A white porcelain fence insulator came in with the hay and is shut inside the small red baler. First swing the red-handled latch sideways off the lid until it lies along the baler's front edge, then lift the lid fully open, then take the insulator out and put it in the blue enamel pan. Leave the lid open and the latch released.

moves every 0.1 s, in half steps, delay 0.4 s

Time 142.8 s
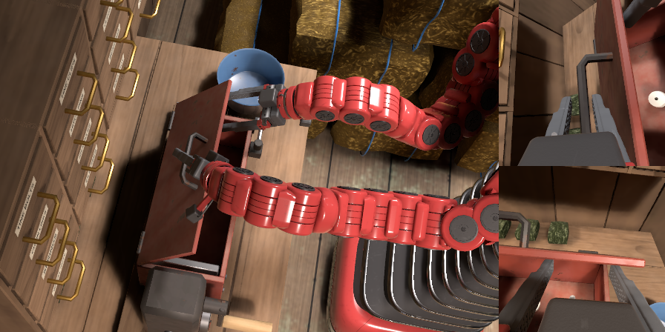C563 R519839449417554514516500599070e622823434 L499834419457567561578561488025e576802378

R490486503 L537430426496496500500
R471470507 L518440416492488501500
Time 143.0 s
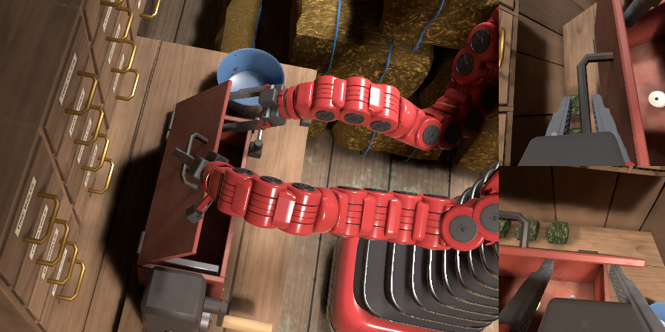C563 R519839449417554514516500599070e622823434 L499833418457567561578562488025e577802378

R449456511 L497454408488480499500
R437452512 L480466403486474499500e502460462
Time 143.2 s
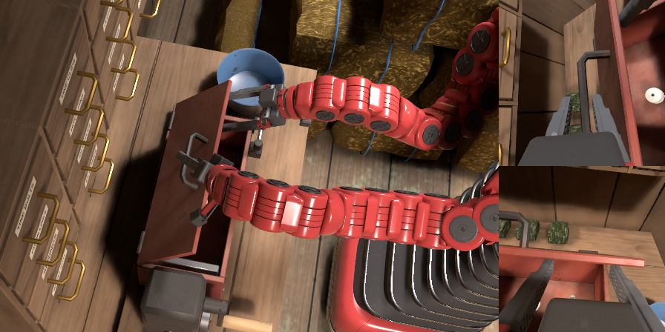C563 R519839449417554514516500599070e622823434 L502828413456567561578562488025e578800377

R429454513 L472474402486470499500e502460464
R427462513 L472476400484470502500e505466469
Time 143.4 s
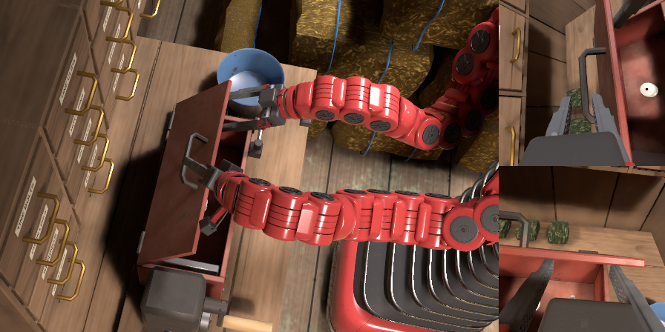C563 R518838449417554514516500599070e620822435 L506822406455567559578562489025e579798374

R427466513 L477472406484470502500
R431476515 L480476416486474501500
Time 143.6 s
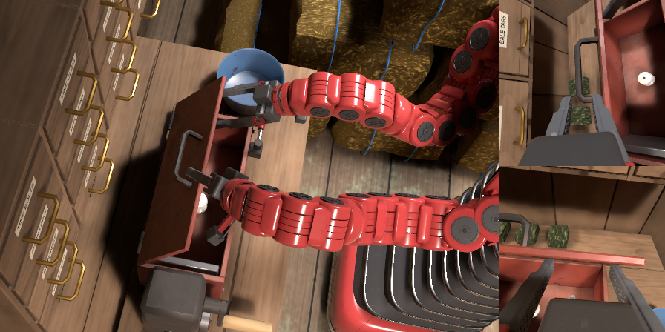C563 R513834450417554514516500599069e613818437 L505818398451569553578562492025e579795370

R439482514 L484482439490480501500
R449492511 L493490469
